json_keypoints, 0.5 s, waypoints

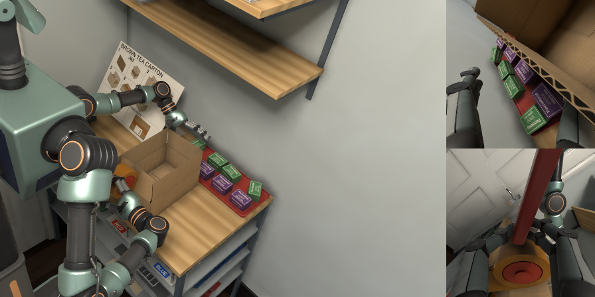R 221 -91 203, 3 100 3, 52 -4 86, 17, tips 0 -18 145, 12 20 146, -12 13 145. L 627 -94 125, 3 -77 -64, -49 55 -68, 126, tips 0 75 145, 12 -74 147, -12 -74 147. Base. Camera -304 -795 1178, 64 38 -67, 62 -76 16
{"right": {"points": [217.2, -211.3, 198.9, 211.7, -90.6, 186.8, 230.9, -92.3, 218.6], "thumb": [0.0, -17.9, 144.8], "index": [11.5, 20.1, 145.8], "middle": [-11.5, 12.7, 145.4]}, "left": {"points": [623.5, -2.0, 202.2, 591.4, -54.2, 75.8, 663.4, -133.9, 174.8], "thumb": [0.0, 74.6, 145.3], "index": [11.5, -74.2, 146.8], "middle": [-11.5, -73.9, 147.0]}, "base": [0.0, 0.0, 0.000]}

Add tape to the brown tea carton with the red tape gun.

{"right": {"points": [189.7, -233.1, 200.7, 189.4, -112.8, 195.3, 201.3, -113.9, 213.3], "thumb": [0.0, 13.7, 127.3], "index": [11.5, -8.6, 132.9], "middle": [-11.5, -3.7, 137.9]}, "left": {"points": [620.7, -3.0, 201.0, 585.6, -55.6, 75.5, 660.9, -134.6, 172.7], "thumb": [0.0, 79.3, 143.3], "index": [11.5, -74.1, 146.9], "middle": [-11.5, -73.8, 147.1]}, "base": [0.1, 0.1, 0.000]}
